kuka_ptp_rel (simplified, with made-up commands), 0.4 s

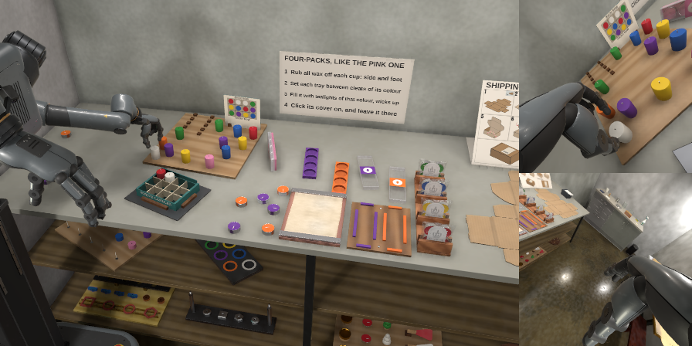R joints 37 126 -17 127 108 -58 37, 494 -341 1377, 0 0 -100, 100 0 0, 96, tips 17 -13 122, 29 106 123, 6 107 125, -18 107 121. L joints -43 20 18 109 -3 -55 67, 202 599 888, 0 0 -100, -26 -96 0, 26, tips 17 -17 124, 26 -75 125, 6 -44 75, -13 -40 66. Torso joints 829. Base. Camera 935 -901 1883, -17 79 -58, 98 19 -3

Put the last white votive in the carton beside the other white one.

R: PTP_REL {A1 -0.10, A2 -0.13, A3 0.13, A4 -0.05, A5 -0.10, A6 -0.10, A7 0.06}
L: PTP_REL {A1 0.65, A2 -0.51, A3 -0.35, A4 -1.64, A5 -1.24, A6 1.07, A7 0.30}
